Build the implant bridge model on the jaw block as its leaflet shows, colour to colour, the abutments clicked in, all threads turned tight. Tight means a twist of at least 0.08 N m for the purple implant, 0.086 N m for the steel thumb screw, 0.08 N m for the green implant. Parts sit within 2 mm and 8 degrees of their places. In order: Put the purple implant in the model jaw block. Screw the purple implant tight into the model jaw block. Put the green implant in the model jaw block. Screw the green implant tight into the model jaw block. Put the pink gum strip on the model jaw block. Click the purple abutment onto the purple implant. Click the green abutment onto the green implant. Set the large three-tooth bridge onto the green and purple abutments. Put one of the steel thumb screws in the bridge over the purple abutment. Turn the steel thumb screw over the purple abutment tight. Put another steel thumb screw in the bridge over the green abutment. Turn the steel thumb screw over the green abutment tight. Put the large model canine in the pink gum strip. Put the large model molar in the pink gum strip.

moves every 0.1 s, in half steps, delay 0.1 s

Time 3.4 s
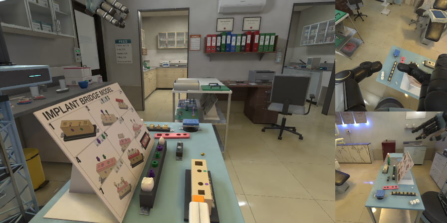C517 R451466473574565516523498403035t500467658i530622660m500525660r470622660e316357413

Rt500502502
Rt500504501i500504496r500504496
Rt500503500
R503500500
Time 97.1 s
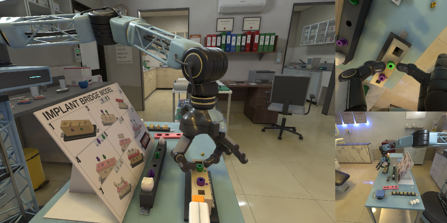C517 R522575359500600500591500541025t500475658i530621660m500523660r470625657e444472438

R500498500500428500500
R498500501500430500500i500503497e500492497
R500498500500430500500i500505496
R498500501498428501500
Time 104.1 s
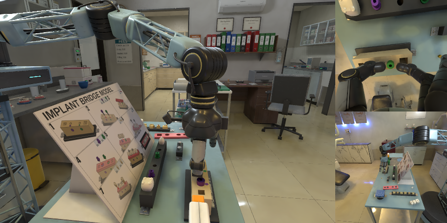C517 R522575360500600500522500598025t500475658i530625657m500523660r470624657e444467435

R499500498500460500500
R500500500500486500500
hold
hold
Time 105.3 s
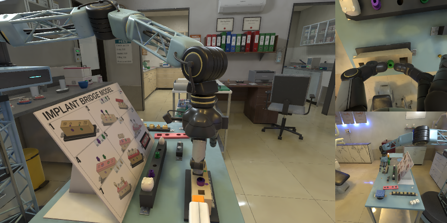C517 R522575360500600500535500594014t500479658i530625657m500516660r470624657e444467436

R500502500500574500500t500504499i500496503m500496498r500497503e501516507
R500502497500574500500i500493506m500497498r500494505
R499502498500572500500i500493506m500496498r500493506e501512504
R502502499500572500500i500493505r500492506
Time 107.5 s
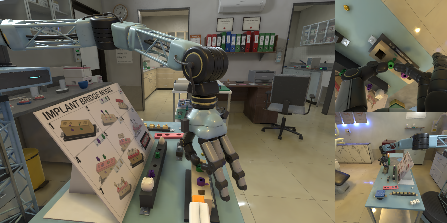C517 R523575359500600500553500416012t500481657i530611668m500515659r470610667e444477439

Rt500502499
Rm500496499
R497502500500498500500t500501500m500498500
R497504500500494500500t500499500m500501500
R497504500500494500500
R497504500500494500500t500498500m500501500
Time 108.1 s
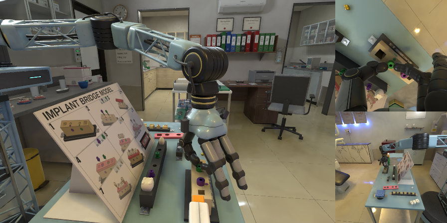C517 R522575359500600500555500417012t500481657i530611668m500516659r470610667e444476439

R497502500500490500500t500498500m500501500
R500500500500484500500t500497500m500503501
R500500500500464500500t500496500i500503498m500506501r500503498e500500500
R500500500500440500500i500508494m500507501r500508494
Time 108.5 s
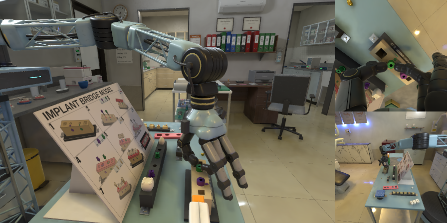C517 R522575359500600500562500421016t500479657i530611668m500517659r470610667e444476439

R501500502500426500500i500510492m500504500r500509493
R500498500500424500500i500509493m500501500r500508494e500494497
R500498500498426501500i500506495
R500500500498426501500i500504497r500503498
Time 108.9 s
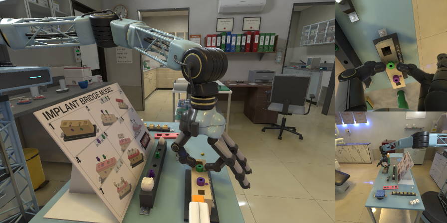C517 R522575359500600500592500461024t500476657i530620660m500523660r470619661e444474439

R501498502500424500500r500503498e500488494
R500498500500424500500i500501499r500503498
R498500501500426500500e500492497
R498498501500426500500
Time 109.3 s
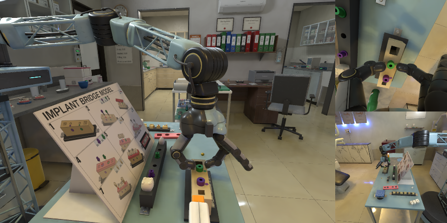C517 R522575359500600500599500517025t500475657i530624657m500523660r470624657e444472438

R500500500500426500500e499494498
R500498500498426501500
R498500501498426501500
R500498500500426500500e499488496
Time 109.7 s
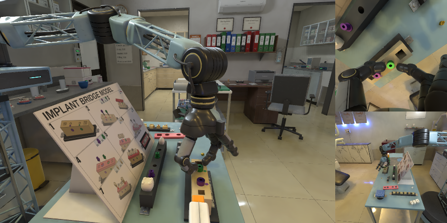C517 R522575359500600500574500567025t500475657i530624657m500523660r470625657e444470437

R499498498500426500500
R500500500500424500500
R498498501500424500500e500490494
R497500500498428501500
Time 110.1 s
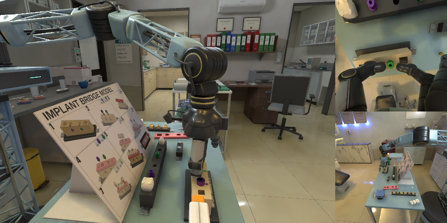C517 R522575360500600500527500596025t500475657i530625657m500523660r470625657e444466435

R500500500498452501500
R500498500500482500500
hold
R500500500
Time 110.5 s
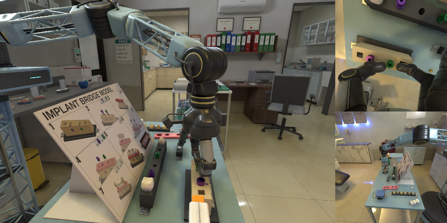C517 R522575360500600500490500600025t500475657i530625657m500523660r470625657e444465435

R500500500500500500500t500501500
R499500498500502500500t500504500m500496500
R499500498500504500500t500505501
R500500500500510500500m500496500
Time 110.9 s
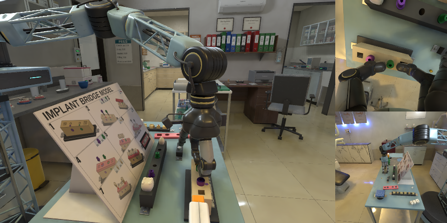C517 R522575360500600500491500600023t500476657i530625657m500522660r470625657e444465435

R500502500500516500500t500503500m500496500
R500500500500536500500t500498500m500496501e501510504
R500500500500560500500m500496501
R501502502500572500500m500495500e501514507
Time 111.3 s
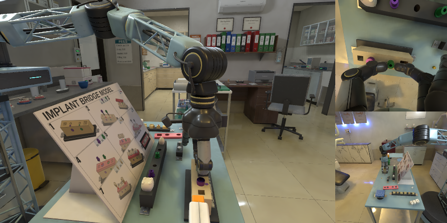C517 R522575359500600500506500600014t500479658i530625657m500517660r470625657e444466435

R500502500502574499500t500501499m500498499
R502502499500572500500t500504498i500496503m500496497r500497503e499518508
R500500497500572500500i500493506r500495505
R502502499500574500500t500504499i500493506m500495498r500494505e501516504
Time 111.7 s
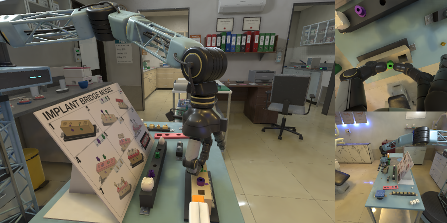C517 R522575360500600500557500582013t500479657i530623658m500515660r470624657e444469437

R500500497502574499500i500494505
R499500498500574500500i500493505r500498501e500510506
R499502498500574500500r500501499
R499502498500572500500i500496503m500494497e501516504
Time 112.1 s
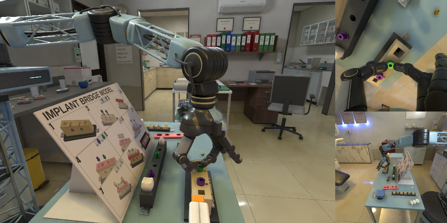C517 R522575359500600500592500539012t500480657i530615665m500515660r470614666e444471437

R499502498502572499500i500496503m500493497r500503498
R499502498500574500500t500503499i500494503m500492496r500502499e500514506
R499502498500574500500t500504498i500495503r500500499
R499502498500574500500i500494504m500491495r500498501
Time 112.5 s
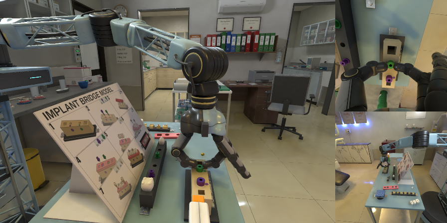C517 R522575359500600500599500485012t500480657i530609669m500516660r470614666e444474438

R497502500500574500500t500505498i500493504m500490495r500495503e500512506
R497502500500572500500i500493504m500489494r500492505
R497502500500570500500i500495503m500490495r500492505
R497502500502548499500i500495502r500492505e500506503
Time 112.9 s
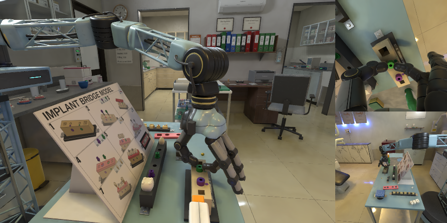C517 R522575359500600500576500435012t500480657i530601673m500516660r470609669e444476439

R497502500500520500500r500492504
hold
Ri500498501m500489494r500496502
R500500500500500500500r500496502
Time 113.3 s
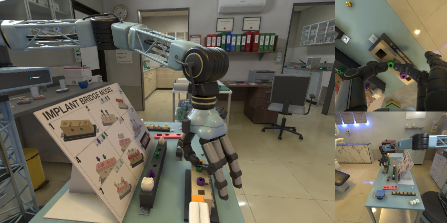C517 R522575359500600500559500419012t500480658i530596676m500516660r470598675e444477439

hold
hold
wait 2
R497500500500496500500t500502499m500495498
R497502500500494500500t500499500m500499500
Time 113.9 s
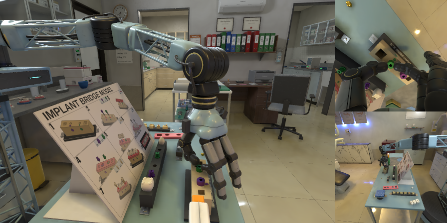C517 R522575359500600500559500419012t500480658i530594676m500516660r470595676e444477439

R497502500500494500500m500501500
R497502500500494500500
R498502501500490500500t500498500m500502500
R498502501500480500500t500497500m500502500
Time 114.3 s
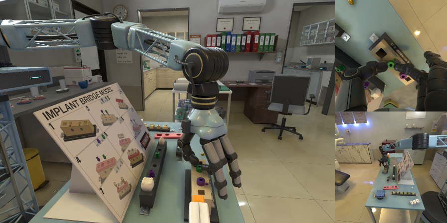C517 R522575359500600500562500422014t500480658i530594676m500517660r470595676e444476439

R500500500500458500500t500494500i500504498m500507500r500504498e498496501
R500500500500438500500t500496500i500516491m500507500r500516491
R500498500500428500500t500498500i500517491m500505500r500519489e502494496
R500498500500426500500i500516490m500501500r500518488
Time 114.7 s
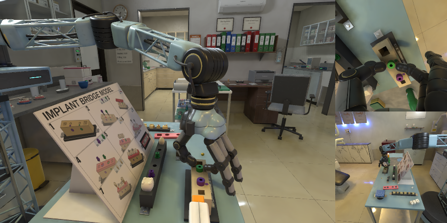C517 R522575359500600500583500444024t500475658i530600674m500522660r470601674e444475439

R500500500500426500500i500514490m500499500r500514489e500494497
R500498500500428500500i500512491r500510492
R500500500500428500500i500509493
R500498500500426500500r500503497e500494497
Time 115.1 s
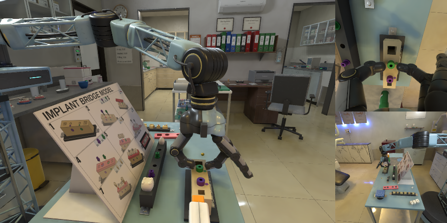C517 R522575359500600500600500496025t500475657i530620661m500523660r470621660e444473438

R500500500500426500500
R500500503500428500500r500501499
R498498501500428500500e500488494
R499498498498426501500r500501500
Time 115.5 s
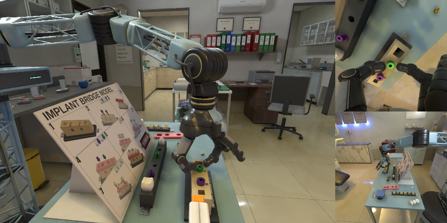C517 R522575360500600500587500549025t500475658i530625657m500523660r470624657e444471437

R500500500498426501500e499492498
R501498502500428500500
R498500501500428500500e499488496
R499500498500428500500
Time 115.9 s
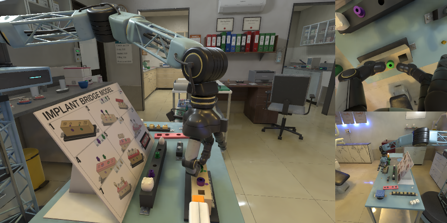C517 R522575360500600500548500588025t500475658i530625657m500523660r470625657e444468436

R499500498500426500500e497488497
R497498500500426500500
R498498501500428500500
R500498500500434500500e499488493
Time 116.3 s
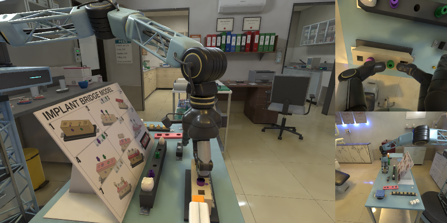C517 R522575360500600500494500600025t500475658i530625657m500523660r470625657e444465435

R500500497498458501500
hold
R500500500500498500500
hold
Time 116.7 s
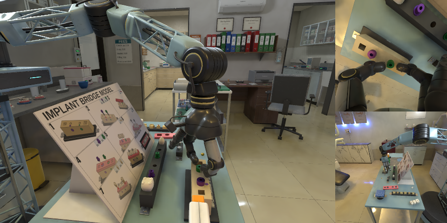C517 R522575359500600500463500593025t500475658i530625657m500523660r470625657e444464434

hold
R500500500500504500500t500501500m500498500
R500500500500506500500t500505500m500495500
R500500500500510500500m500495500
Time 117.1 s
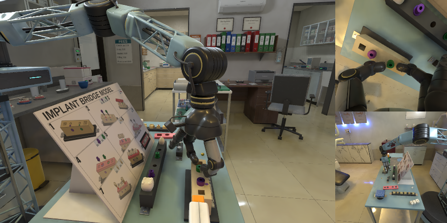C517 R522575359500600500463500593025t500475658i530625657m500523660r470625657e443464434

R500500500500518500500m500495500
R500500500500542500500t500503500m500495500e501512507
R500500500500564500500t500503500m500495500
R501500502500572500500t500503500m500495500
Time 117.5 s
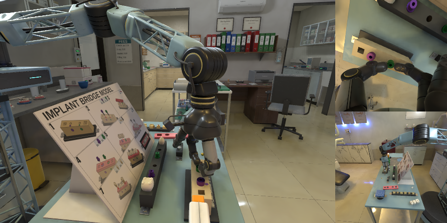C517 R522575359500600500480500598014t500479658i530625657m500516660r470625657e444465434

R500500500500574500500t500500499m500498499e499512508
R500500500500574500500t500502498i500498502m500496497r500497502
R500502500500574500500i500495504r500495504e501516507
R500502500502574499500t500504498i500494505m500494497r500494505
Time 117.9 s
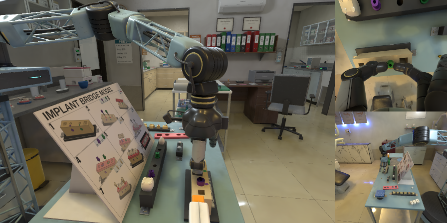C517 R522575360499600500535500594012t500480658i530624658m500515660r470624658e444467436

R500500500502572499500i500495504r500492506e501518507
R500500500500572500500t500505498i500492506m500493497r500492506
R500500500500574500500i500492506m500492497r500492506
R499502498500574500500i500492506m500491496r500492505e500512506
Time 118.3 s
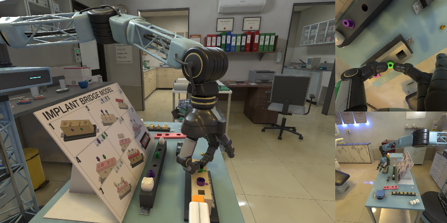C517 R522575359500600500579500561012t500480658i530617664m500515660r470615665e444471437

R499502498500574500500t500506497i500492505m500490495r500492505
R499502498500574500500t500506497m500489495r500492505
R499502498500574500500i500495503r500492505e498512507
R497502500500574500500i500494503r500493504
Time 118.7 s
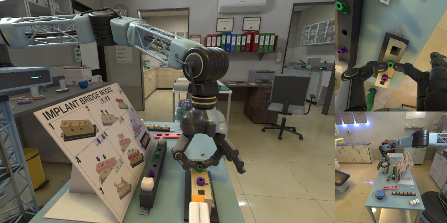C517 R522575359500600500600500510011t500480658i530606671m500515660r470605671e444473437

R497502500500572500500i500494503e501514504
R497502500500572500500i500495503r500497501
R497502500500574500500i500495503r500497501
R497502500500574500500e498510507
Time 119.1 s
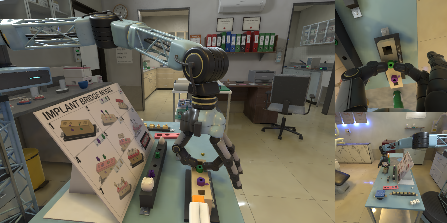C517 R522575359500600500590500456011t500481658i530600674m500515660r470598675e444475438

R497502500500568500500i500498500r500497501
R497502500500544500500
Ri500499500
hold
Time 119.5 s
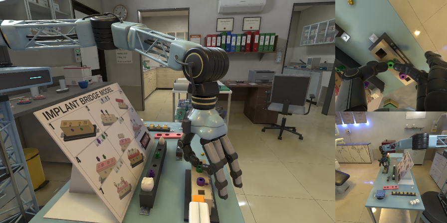C517 R522575359500600500560500420011t500481658i530596676m500515660r470595676e444476439

hold
R500500500500500500500
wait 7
R497500500500498500500t500504498i500499500m500492497
R497502500500496500500t500501499i500499500m500498499
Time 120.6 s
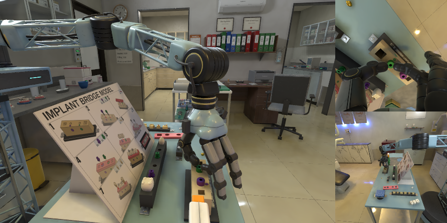C517 R522575359500600500560500420011t500481658i530596676m500515660r470594676e444476439

R497502500500494500500t500499500i500501500m500501500
R497502500500494500500i500501500
R498502501500490500500t500498500m500501500
R498502501500480500500t500498500m500502500
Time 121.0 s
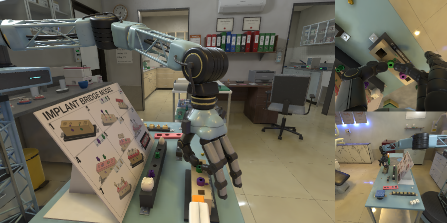C517 R522575359500600500563500422012t500480658i530596676m500516660r470594676e444476439

R500502500500460500500t500496500m500504500e498498501
R500502500500440500500t500495500i500511494m500508501r500511494
R501502502500430500500i500517490r500520489e500494497
R500500500500428500500t500498500i500519488m500503500r500520488
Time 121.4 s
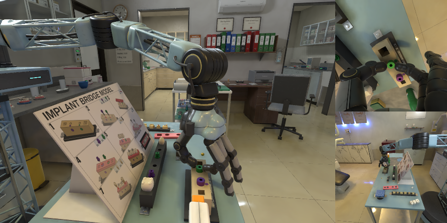C517 R522576359500600500582500443020t500477658i530598675m500520660r470597675e444475439

R500502500500428500500i500517488r500517488e500496497
R500502500500430500500r500511491
R500502500498430501500i500508494r500508494
R500500500498430501500e500494497
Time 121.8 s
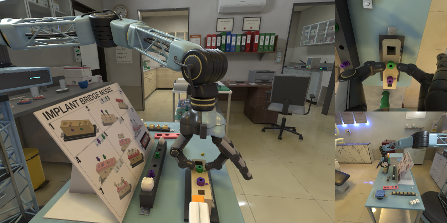C517 R522576359500600500600500493026t500475658i530620661m500523660r470620661e444474438

R498502501500428500500i500502498r500502498
R500502503500428500500
R500500500500430500500i500501499e500492494
R499502498500430500500i500504496
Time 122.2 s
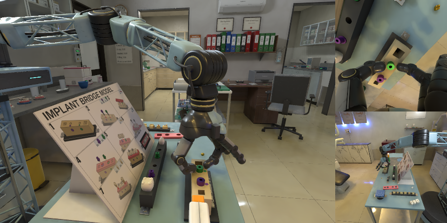C517 R522577360500600500589500546026t500475658i530622659m500523660r470624657e444471437

R498504501500430500500e500494497
R498500501500434500500i500504497
R500500500498458501500
Ri500502498
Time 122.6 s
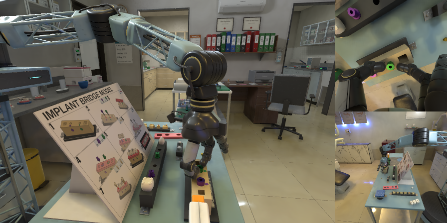C517 R522577360500600500554500584026t500475658i530623659m500523660r470624657e444469436

hold
hold
R500500500500502500500t500502500m500498500
R500500500500504500500t500505500m500495500
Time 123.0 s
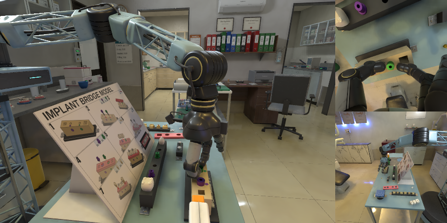C517 R522577359500600500549500587026t500475658i530625656m500523660r470624657e444469436

R500500500500508500500m500495500
R500500500502510499500t500501500m500495500
R501500502502516499500t500498500m500495500
R501500502500524500500t500499499m500499499
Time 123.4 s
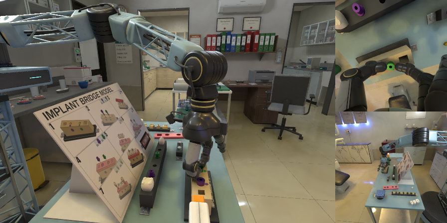C517 R522577359500600500553500585018t500478658i530625656m500518660r470624657e444469436

R500500500500542500500t500504497i500496503m500494496r500499502e501516507
R499500498500560500500t500510495i500493506m500488492r500496504
R499500498500568500500t500512494i500493506m500483490r500493506
R500500500500570500500t500510496i500492506m500484492r500493506e500510506
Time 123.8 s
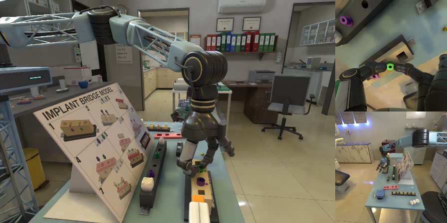C517 R522577359500600500576500565014t500478657i530621659m500515659r470623658e444471437

R500500500500570500500t500510496i500492506m500483492r500492506
R500500500500570500500i500492506r500492506e500512506
R499500498500570500500i500492505m500483491r500492506
R499500498500570500500i500492505r500492505e500512506
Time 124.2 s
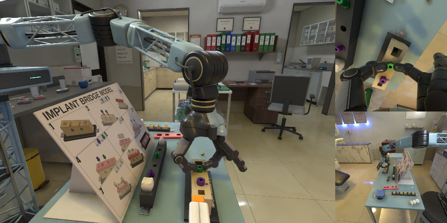C517 R522577359500600500598500518013t500479657i530612667m500515659r470614666e444473437

R499502496500570500500i500492505m500482489r500492505
R498502494500570500500t500510495i500492505r500493504
R496502493502572499500i500493504r500493504e500508500
R495502491500572500500e500516503
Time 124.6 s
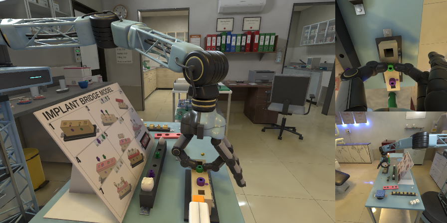C517 R523577360500600500592500460012t500480657i530601674m500515660r470603672e444475438

R493502492500572500500e500510503
R493502492500566500500t500509496r500497501e498508504
R491502492500542500500
R488502492500516500500i500499500r500497501
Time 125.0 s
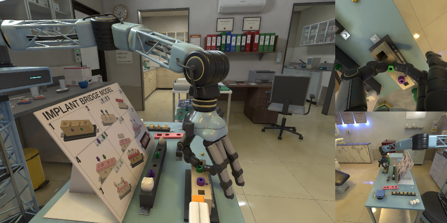C517 R524577360500600500565500424012t500481657i530598675m500516660r470599675e444477439

R487502490r500497501
hold
Rt500506496i500499500m500486492
Rt500502499m500495498r500501500
R487500490t500499500i500501500m500500501
